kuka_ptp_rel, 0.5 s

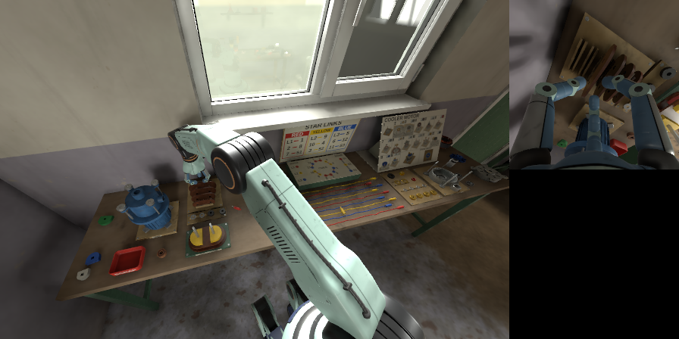R joints -17 47 57 -7 60 -149, 631 180 830, 11 -2 -99, -97 21 -11, 29, tips 0 -23 146, 20 11 147, -19 11 147. Torso joints 176. Base. Head -26 46. Camera 51 175 1427, 63 -30 -72, -44 -90 0

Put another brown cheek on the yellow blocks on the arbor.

PTP_REL {A1 0.23, A2 2.07, A3 0.27, A4 -0.10, A5 -2.36, A6 0.08}
GRIP(29.9)
